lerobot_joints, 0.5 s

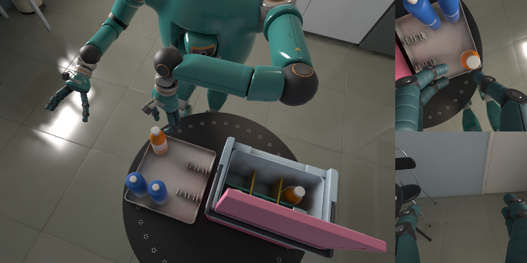R joints -5 34 12 130 20 -40 110, 466 -387 870, 94 -1 -35, -1 -100 -1, 126, tips 0 -75 146, 12 74 147, -12 74 147. L joints 111 43 -77 111 -93 81 -21, 437 -10 965, 20 -8 -98, -41 -91 -1, 38, tips 0 28 145, 12 -27 147, -12 -27 147. Torso joints 445. Base. Camera 755 187 1619, -44 -11 -89, -31 95 3
{"right_j1.pos": -4.6, "right_j2.pos": 34.1, "right_j3.pos": 12.3, "right_j4.pos": 129.6, "right_j5.pos": 19.5, "right_j6.pos": -39.8, "right_j7.pos": 110.1, "right_grip.pos": 100, "right_thumb_x.pos": 0.0, "right_thumb_y.pos": -74.9, "right_thumb_z.pos": 145.6, "right_index_x.pos": 11.5, "right_index_y.pos": 73.7, "right_index_z.pos": 146.7, "right_middle_x.pos": -11.5, "right_middle_y.pos": 73.7, "right_middle_z.pos": 146.7, "left_j1.pos": 111.0, "left_j2.pos": 42.6, "left_j3.pos": -77.3, "left_j4.pos": 111.0, "left_j5.pos": -93.4, "left_j6.pos": 81.3, "left_j7.pos": -21.2, "left_grip.pos": 30, "left_thumb_x.pos": 0.0, "left_thumb_y.pos": 27.9, "left_thumb_z.pos": 145.4, "left_index_x.pos": 11.5, "left_index_y.pos": -27.2, "left_index_z.pos": 147.0, "left_middle_x.pos": -11.5, "left_middle_y.pos": -27.0, "left_middle_z.pos": 146.9, "t1.pos": 445.1, "forward.pos": 0.0, "left.pos": 0.0, "turn_left.pos": 0.0}

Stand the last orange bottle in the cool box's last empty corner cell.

{"right_j1.pos": -4.6, "right_j2.pos": 34.2, "right_j3.pos": 12.3, "right_j4.pos": 129.5, "right_j5.pos": 19.6, "right_j6.pos": -39.6, "right_j7.pos": 110.1, "right_grip.pos": 100, "right_thumb_x.pos": 0.0, "right_thumb_y.pos": -74.9, "right_thumb_z.pos": 145.6, "right_index_x.pos": 11.5, "right_index_y.pos": 73.6, "right_index_z.pos": 146.8, "right_middle_x.pos": -11.5, "right_middle_y.pos": 73.6, "right_middle_z.pos": 146.8, "left_j1.pos": 109.6, "left_j2.pos": 36.2, "left_j3.pos": -79.0, "left_j4.pos": 106.0, "left_j5.pos": -96.4, "left_j6.pos": 79.4, "left_j7.pos": -21.6, "left_grip.pos": 30, "left_thumb_x.pos": 0.0, "left_thumb_y.pos": 28.0, "left_thumb_z.pos": 145.4, "left_index_x.pos": 11.5, "left_index_y.pos": -27.3, "left_index_z.pos": 146.9, "left_middle_x.pos": -11.5, "left_middle_y.pos": -27.5, "left_middle_z.pos": 146.8, "t1.pos": 445.2, "forward.pos": 0.0, "left.pos": 0.0, "turn_left.pos": 0.0}
